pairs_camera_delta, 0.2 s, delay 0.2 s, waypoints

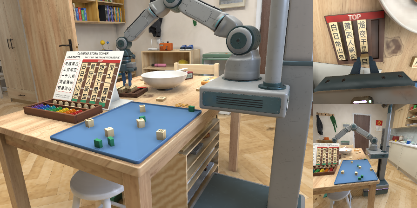R -166 -117 1349, 4 96 29, 95 5 -31, 23. Base. Camera 334, -5 -96 -28

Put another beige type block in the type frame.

position x=+0 y=+7 z=+2 rotation rx=+0.1 ry=+0.0 rz=+0.1 grip=-10 | base forward=+0 left=+0 turn_left=+0.0
